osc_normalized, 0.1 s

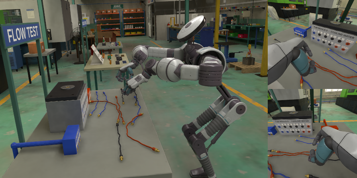R 682 24 185, 12 54 -84, 97 -22 -1, 10, tips 24 37 133, 26 79 135, 8 54 93. L 673 256 164, 36 -42 -83, -72 -70 4, 10, tips 24 -37 133, 26 -79 136, 8 -55 92. Base. Camera 756 1872 667, -7 -96 -28, -99 9 -5

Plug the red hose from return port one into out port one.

[0.013, 0.135, -0.057, 0.000, 0.003, 0.021, 0.84, 0.000, 0.000, 0.000, 0.000, 0.000, 0.000, 0.000, 0.000, 0.000, -0.067, 0.127, 0.034, 0.006, -0.010, -0.079, 0.83, 0.000, 0.000, 0.000, 0.000, 0.000, 0.000, 0.000, 0.000, 0.000, 0.000, 0.000, 0.000]
